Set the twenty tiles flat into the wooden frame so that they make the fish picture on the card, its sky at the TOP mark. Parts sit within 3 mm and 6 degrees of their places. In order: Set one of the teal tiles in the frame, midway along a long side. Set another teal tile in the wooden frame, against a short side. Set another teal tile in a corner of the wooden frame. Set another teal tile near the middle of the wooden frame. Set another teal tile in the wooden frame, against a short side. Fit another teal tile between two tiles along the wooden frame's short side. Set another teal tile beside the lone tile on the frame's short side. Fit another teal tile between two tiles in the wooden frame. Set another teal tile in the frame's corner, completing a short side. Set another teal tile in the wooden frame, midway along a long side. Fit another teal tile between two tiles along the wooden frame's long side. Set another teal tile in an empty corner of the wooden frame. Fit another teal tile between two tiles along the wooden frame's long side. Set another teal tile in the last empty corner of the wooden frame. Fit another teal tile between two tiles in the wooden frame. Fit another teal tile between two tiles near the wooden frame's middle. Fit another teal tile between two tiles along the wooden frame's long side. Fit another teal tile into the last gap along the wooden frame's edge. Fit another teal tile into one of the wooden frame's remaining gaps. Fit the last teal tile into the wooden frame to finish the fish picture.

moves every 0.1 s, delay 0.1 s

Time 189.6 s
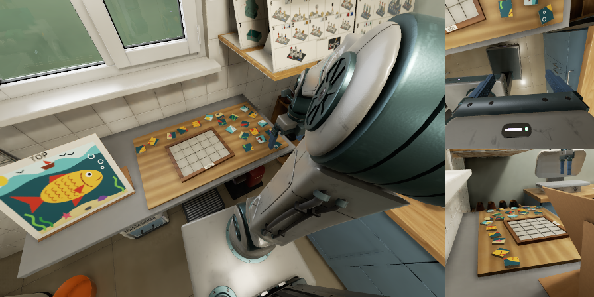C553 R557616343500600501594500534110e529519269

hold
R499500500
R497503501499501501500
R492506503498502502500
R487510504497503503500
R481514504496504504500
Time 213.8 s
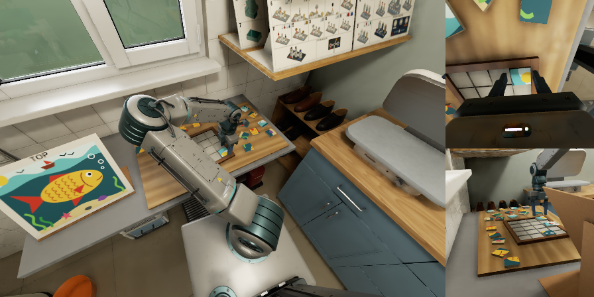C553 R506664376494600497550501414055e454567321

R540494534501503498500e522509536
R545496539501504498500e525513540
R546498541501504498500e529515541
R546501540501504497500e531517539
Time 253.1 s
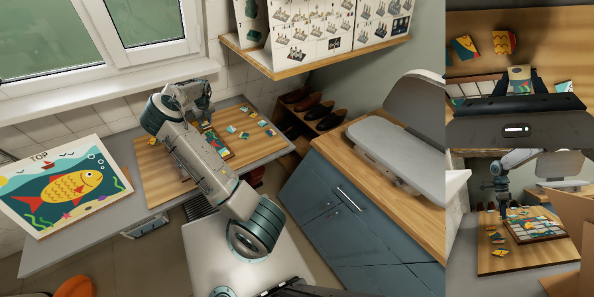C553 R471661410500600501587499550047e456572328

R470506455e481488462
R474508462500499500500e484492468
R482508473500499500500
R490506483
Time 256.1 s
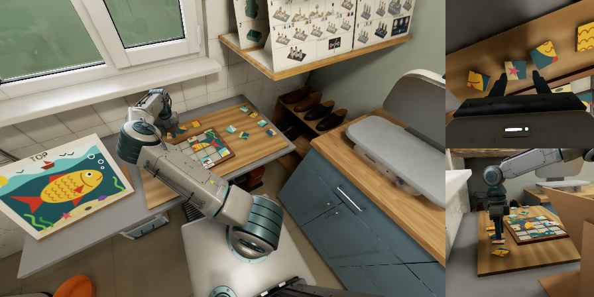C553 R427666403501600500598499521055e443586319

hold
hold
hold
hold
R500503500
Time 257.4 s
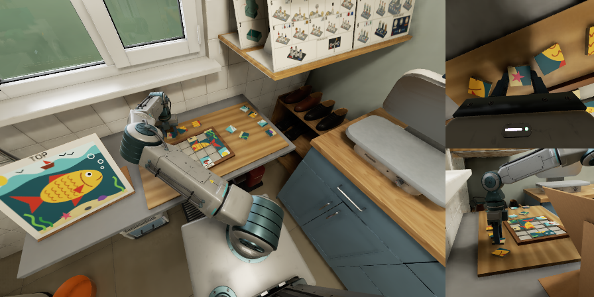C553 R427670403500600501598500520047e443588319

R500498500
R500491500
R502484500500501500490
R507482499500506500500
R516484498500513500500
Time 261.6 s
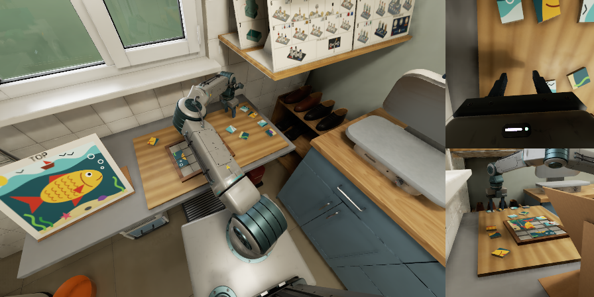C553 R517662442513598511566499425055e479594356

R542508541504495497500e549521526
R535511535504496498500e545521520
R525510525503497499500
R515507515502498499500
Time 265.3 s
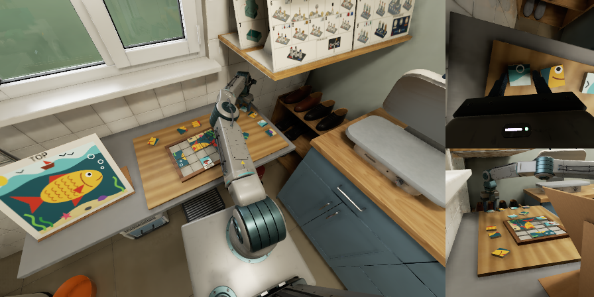C553 R536670461517597518572500431055e500605366

R501500500
hold
hold
R500498500
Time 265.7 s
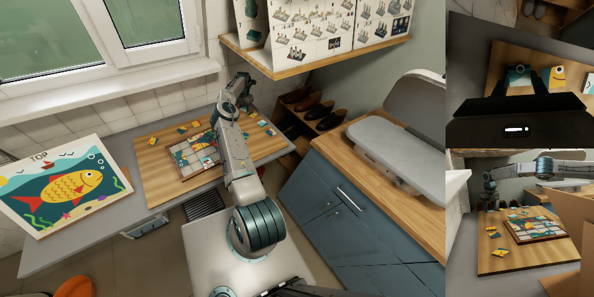C553 R536670461517597518572500431047e501605366

R500491500
R499483499500500500490
R496482494500498500500
R491486488500496500500
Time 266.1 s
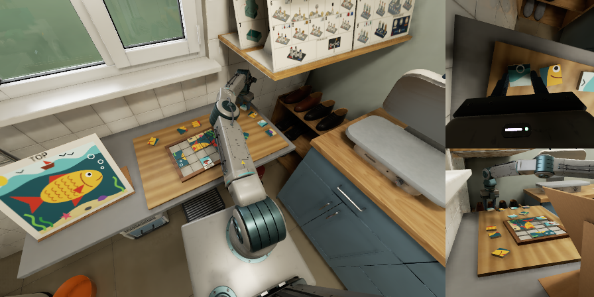C553 R536665460517597519573500431047e499601365

R483489477500492500500
R475491465500489500500e450473476
R468494454499486500500e445471468
R465496448499483499500e448468462
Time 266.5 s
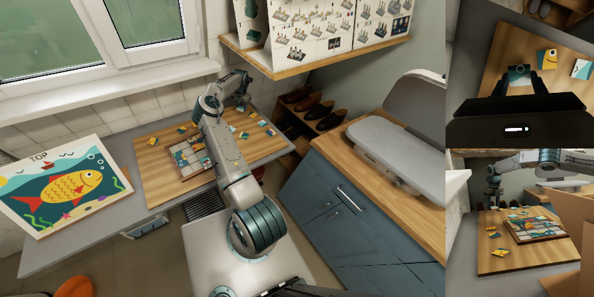C553 R526661447514597521583501444047e480590356

R464497445499482499500e454466458
R463497445499483500500e462466457
R462498445499483500500e468467456
R463498446499482500500e473468454
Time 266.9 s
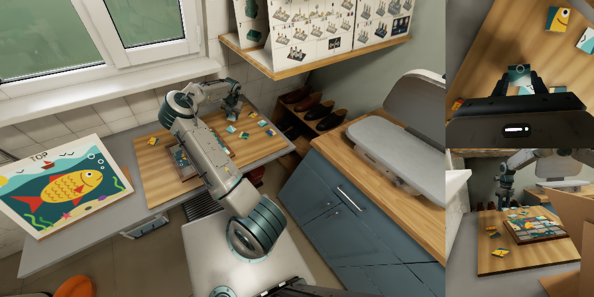C553 R510660423508597524594500467047e463575337

R463498445499482500500e479469454
R463499446499483500500e483470453
R463500446500483500500e487472452
R463501446500482500500e491473452
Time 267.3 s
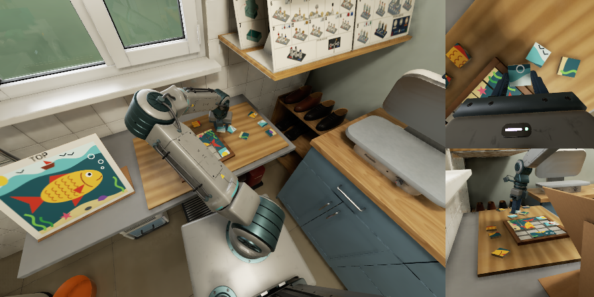C553 R496660403503597525599500489047e456565322

R463501445499482500500e495474452
R463501445499483500500e498476453
R463502446499483500500e501478453
R463503446500482500500e504479454
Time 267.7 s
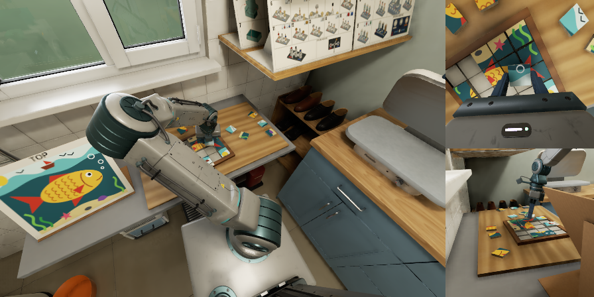C553 R478660377495597524598500518047e454552297

R464504446500482500500e507481455
R465504446500483500500e509484458
R468506451499485500500
R472508459499487500500
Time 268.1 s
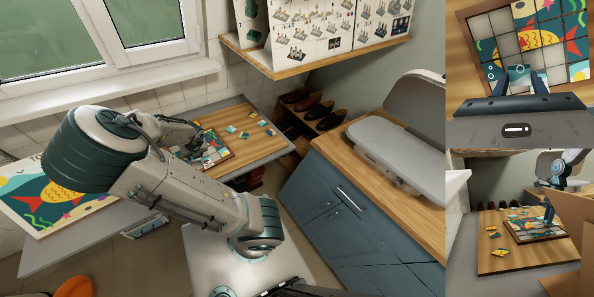C553 R463662355490597523591500542047e457545279

R480508471499490500500
R488506482500494500500
R495503492
hold
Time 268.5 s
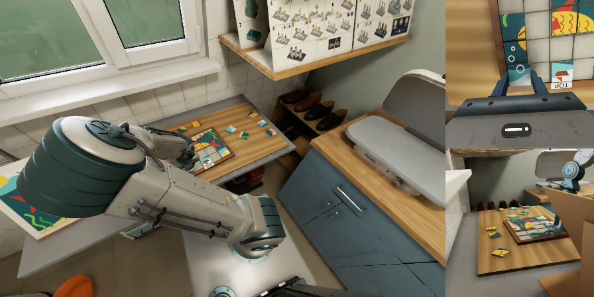C553 R457665346488597521586500551047e458543274

hold
hold
hold
R500504499
R500507498
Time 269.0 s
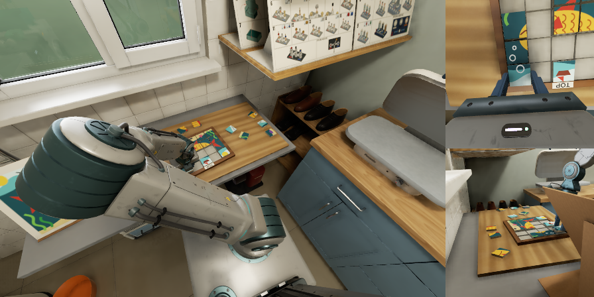C553 R457666345488597521586500551047e458544274

R500507498
R500504498e496504500
Re497503499
R500500500500499500510
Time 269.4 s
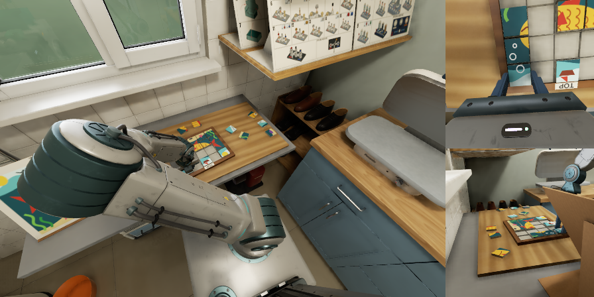C553 R457668345488597521586500551047e457545274

R500500500500499500508
hold
hold
R500499500
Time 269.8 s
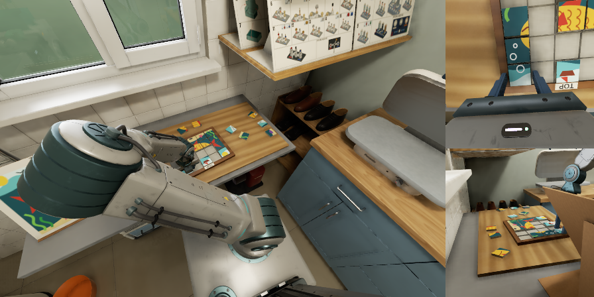C553 R456668345487597521586500552055e457545274

R502495501500501500500
R504492503500502500500
R513491510499505500500
R522491519498509499500
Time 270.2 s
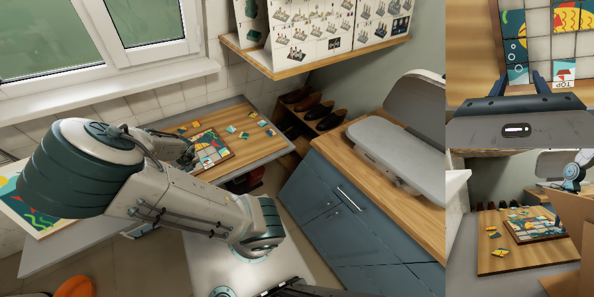C553 R459665347488597521588500548055e458543275

R534492528498514499500e496505520
R544494535498518499500e493509529
R550496539497520499500e493512539
R552497541496521499500e495515545
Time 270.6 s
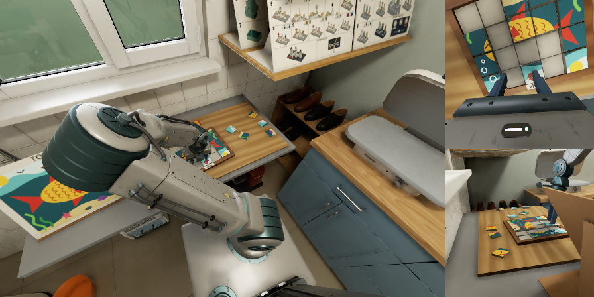C553 R474662358494598520596500529055e457545283

R551497541496521499500e497517547
R551497540497521499500e500518549
R551498540497521499500e504520551
R551499541497521500500e509522553
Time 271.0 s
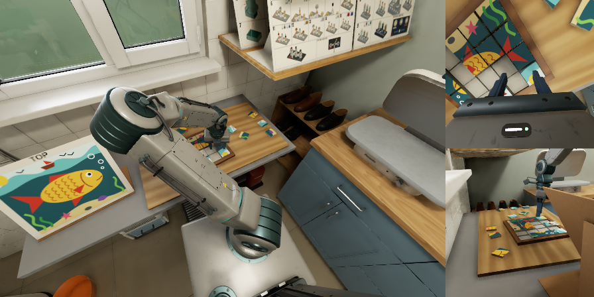C553 R499661378501599515600500494055e457554308

R551500541497521500500e514523553
R551500540497521501500e518524552
R550501540497520501500e523525551
R550501540498520501500e528526550
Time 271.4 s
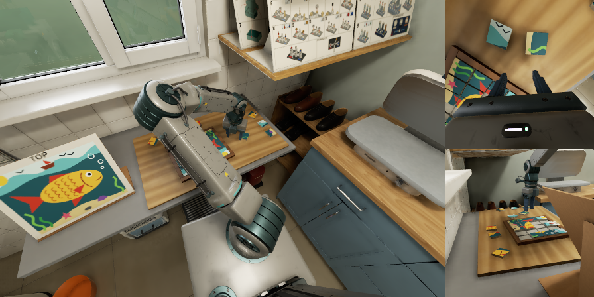C553 R518661393504599509595500467055e462562326

R550502540498521501500e532526547
R550503540498521502500e538527545
R550504540498521502500e543528543
R549505539498520502500e547529539
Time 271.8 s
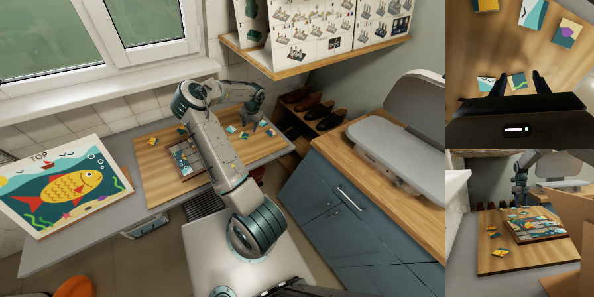C553 R542662412503600504578500437055e480577351

R544507536498518502500e547528533
R538509531499516502500e543527526
R526508522500511502500e532520517
R515507514501507501500e520511509
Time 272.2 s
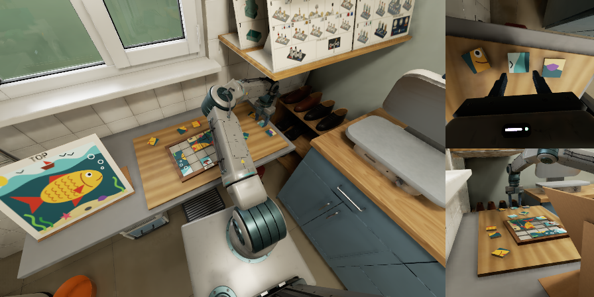C553 R559666424501600500561499421055e498588362

R506503507501503500500
hold
R500500500
hold
hold
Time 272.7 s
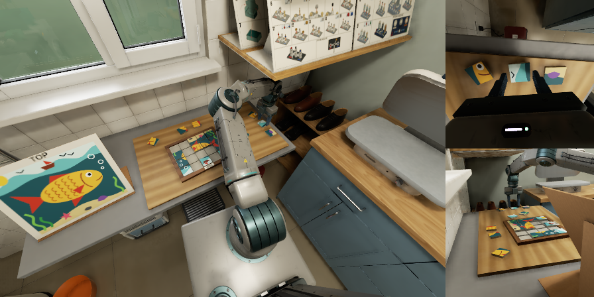C553 R561667426501600500559500419055e501589363

R500504500
R500507500
R500508500
R500507500
hold
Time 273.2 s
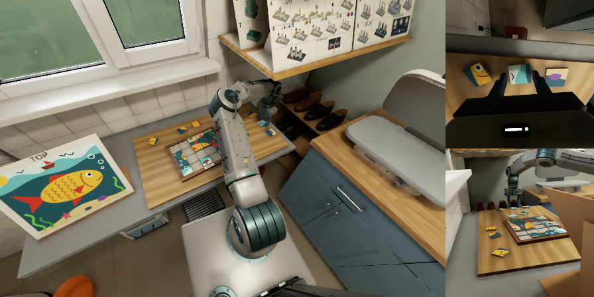C553 R560669426501600501559500419055e501590364

R500501500500500500486
hold
hold
hold
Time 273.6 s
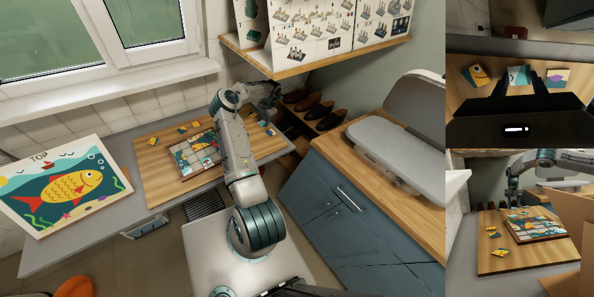C553 R560670426501600501559500419047e501591364

R500498500
R500491500500500500490
R499484499
R496482496500495500500
R491485492500488500500
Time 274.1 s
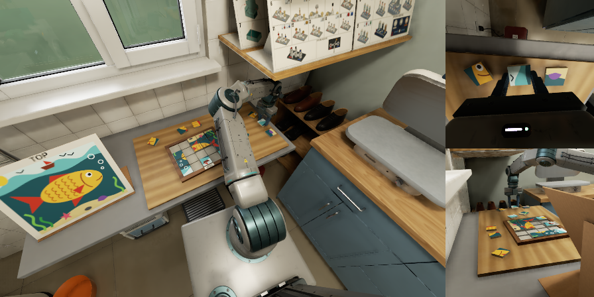C553 R560666426501600501559500420047e500587363

R481489484500477500500e479483488
R472492476500466500500e471479483
R465494470499457500500e469472477
R461495466499452500500e469468472
